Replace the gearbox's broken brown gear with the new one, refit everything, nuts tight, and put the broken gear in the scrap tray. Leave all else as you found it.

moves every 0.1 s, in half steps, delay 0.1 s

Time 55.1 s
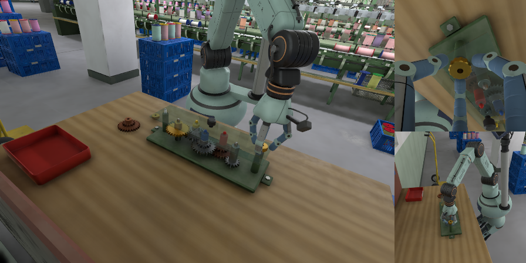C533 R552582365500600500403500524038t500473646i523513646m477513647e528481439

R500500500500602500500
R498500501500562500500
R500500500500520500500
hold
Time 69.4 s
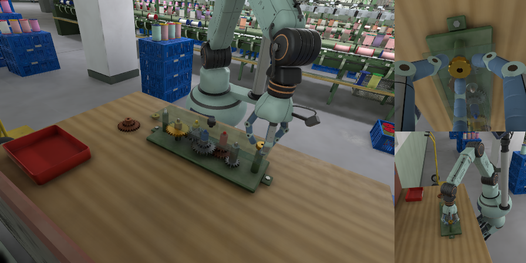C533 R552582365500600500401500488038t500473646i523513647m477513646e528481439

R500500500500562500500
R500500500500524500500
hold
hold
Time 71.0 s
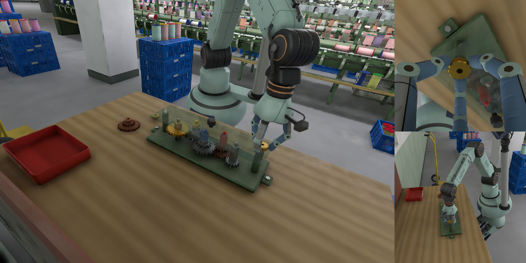C533 R552582365500600500401500514030t500477647i519511647m480512647e528481440

R500500500500476500500t500509496i489494494m511493494
R500500500500444500500t500516492i479488488m521488488
R500500500500410500500t500522489i473484483m528485483
R500498500500394500500t500519491i478485486m524488486
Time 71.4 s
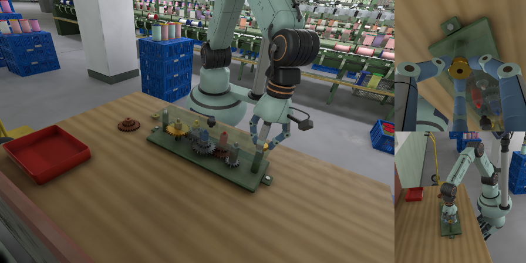C533 R552582365500600500402500482026t500479646i517511646m481510646e528481439

R498498501501394502500t500520490i477484485m526488485
R498498501501392502500t500521490i476484484m527487484
R498498501500392500500i476484484m527488484
R498498501500390500500
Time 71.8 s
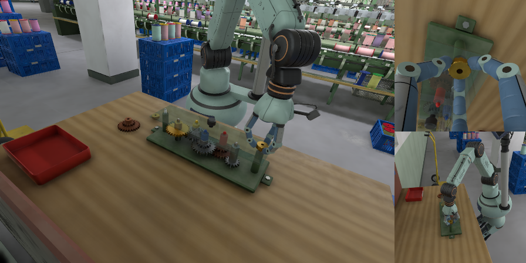C533 R552582365500600500445500416025t500479646i517510646m481509646e528481439

R498498501500392500500
R498498501500392500500
R497498500500392500500
R499498498501394502500
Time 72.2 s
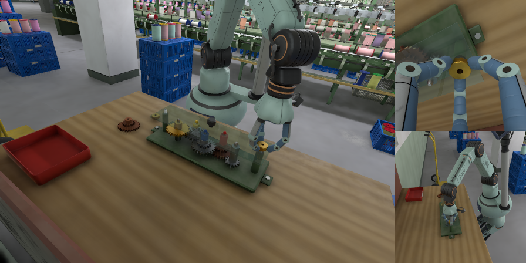C533 R552582365500600500523500403025t500479646i517511646m482510646e528481440

R499498498501392502500
R499498498500390500500
R499498498500392500500
R499498498500392500500
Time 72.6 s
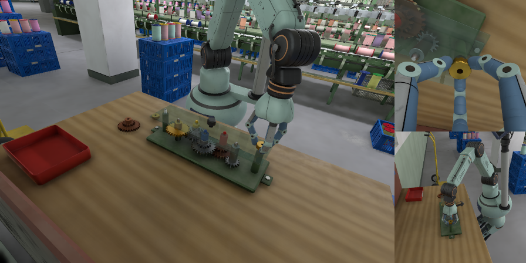C533 R552582365500600500587500450025t500479646i517511646m482510646e528481440

R499498498500392500500t500520490i476483483
R499498498500390500500
R499498498500390500500
R499498498500390500500
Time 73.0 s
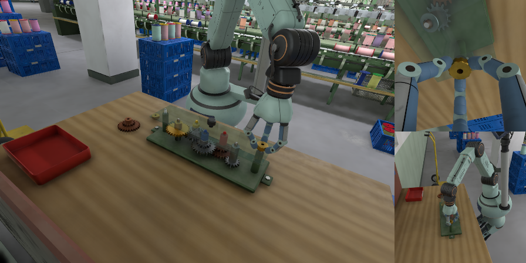C533 R552582365500600500596500529025t500479646i517510646m482510646e528481439

R499498498500392500500
R499498498500392500500
R500498500500394500500
R500498500500394500500
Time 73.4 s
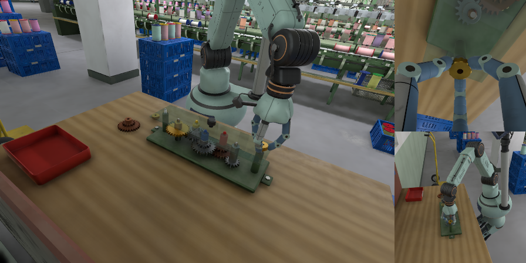C533 R552582365500600500545500589025t500479646i517510646m482510646e528481439

R500498500500398500500
R500498500500436500500
Ri476482483m527488484
Rt500514493i483486489m521492489
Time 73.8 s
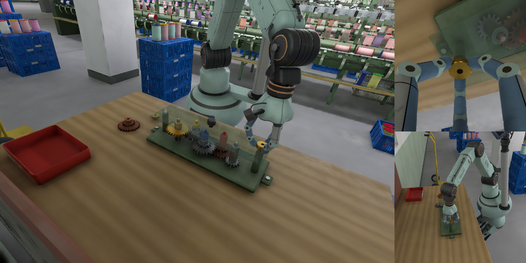C533 R552582365500600500487500599025t500479646i517510646m482510646e528481439

Rt500514494m520493490
Rm520492490
hold
hold
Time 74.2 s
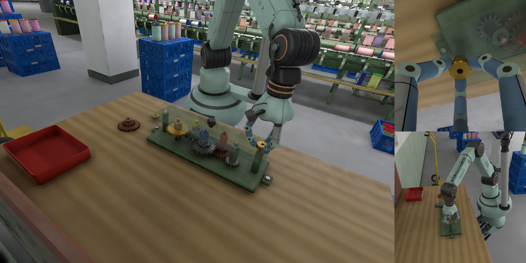C533 R552582365500600500488500599026t500479646i518510646m482511646e528481440

R499498498
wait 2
Rt500507497i491493496m510496496
R500498500500504500500t500499500i499500500m501500500
R500498500500506500500t500498500i502501500m498501500
R500498500500514500500t500496500i503502500m497502500
R500498500500552500500i503501499m497502499
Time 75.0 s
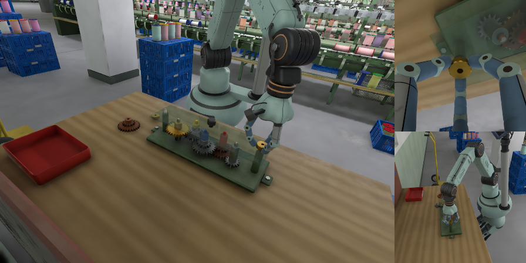C533 R552581365500600500491500600030t500477647i520511647m480512647e528481440

R500500500500588500500t500497500
R500500500500606500500i502501500m498501500
R500500500500608500500
R500500500500608500500i502501500
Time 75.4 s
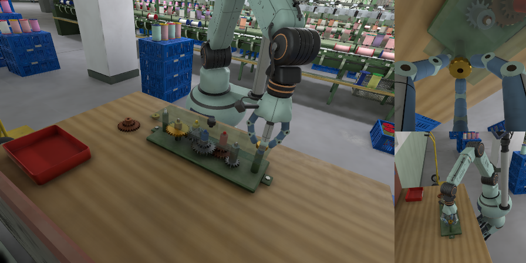C533 R552581365500600500554500584036t500473646i522512646m478514646e528481440

R500502500500608500500i501501500m499500500
R500502500500610500500
R500500500500610500500
R500500500500608500500
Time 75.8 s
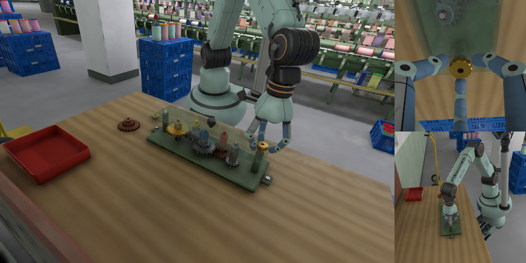C533 R552581365500600500598500518038t500473646i523513646m477514646e528481440

R500500500500608500500
R500500500500610500500
R500500500500608500500
R500500500500608500500
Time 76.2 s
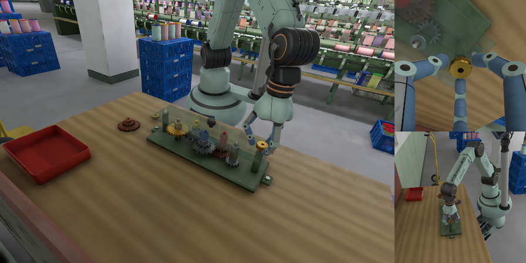C533 R552581365500600500580500440038t500473646i523513646m477514646e528481440

R500500500500608500500
R500500500500610500500
R500500500500610500500
R500500500500610500500
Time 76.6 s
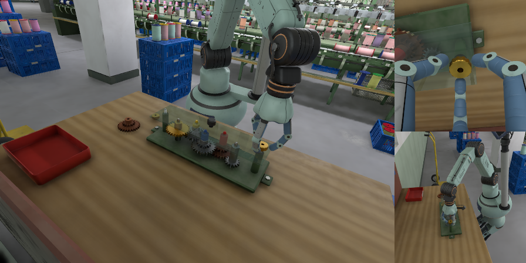C533 R552581365500600500511500401038t500473646i523513646m477514646e528481440

R500500500500608500500
R500500500500610500500
R500500500500608500500
R500500500498608501500
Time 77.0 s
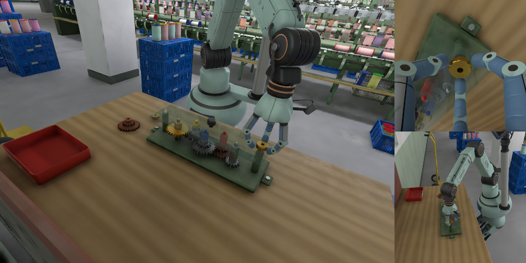C533 R552581365500600500435500424038t500473646i523513646m477514646e528481439

R500500500498608501500
R500500500499610498500
R500500500499602498500
R500500500500564500500
